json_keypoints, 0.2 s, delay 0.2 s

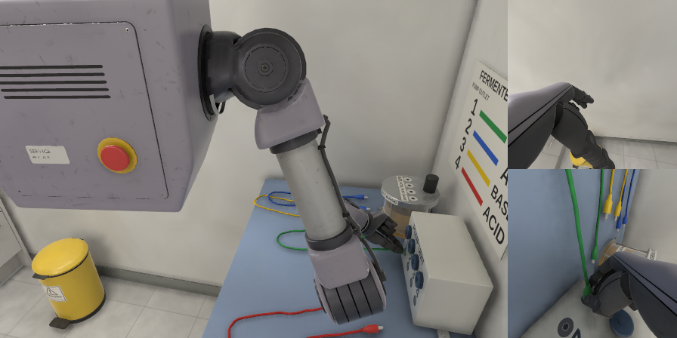R 292 -551 53, -25 -82 -52, 95 -10 -30, 1, tips 15 38 123, 22 61 126, 5 45 120, -12 43 56, -28 40 51. L 569 238 288, 7 -3 -100, -92 -38 -5, 96, tips 15 12 123, 26 -105 124, 5 -106 125, -16 -106 122, -40 -102 103. Base. Camera -419 -249 713, 86 10 -50, 9 -100 -4
{"right": {"points": [322.8, -453.0, 115.3, 282.5, -549.8, 56.1, 302.0, -551.9, 49.8], "thumb": [14.5, 37.6, 122.9], "index": [21.7, 61.3, 125.7], "middle": [5.0, 45.2, 120.3], "ring": [-11.8, 42.7, 55.9], "little": [-27.7, 40.0, 50.9]}, "left": {"points": [560.7, 241.7, 407.8, 515.7, 216.2, 284.9, 622.7, 260.4, 291.3], "thumb": [15.0, 12.0, 123.1], "index": [25.9, -105.4, 124.4], "middle": [5.0, -106.2, 125.3], "ring": [-16.1, -106.3, 121.7], "little": [-39.7, -102.0, 103.2]}, "base": [0.0, 0.0, 0.000]}

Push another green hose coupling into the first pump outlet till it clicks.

{"right": {"points": [323.0, -452.1, 113.8, 282.9, -549.4, 55.1, 301.8, -551.4, 49.0], "thumb": [15.5, 43.6, 120.9], "index": [21.7, 55.2, 123.7], "middle": [5.0, 44.1, 119.2], "ring": [-11.6, 42.3, 56.1], "little": [-27.5, 40.0, 51.1]}, "left": {"points": [560.6, 239.9, 407.2, 515.5, 214.2, 284.5, 622.5, 258.4, 290.7]}, "base": [-0.1, -0.1, 0.000]}
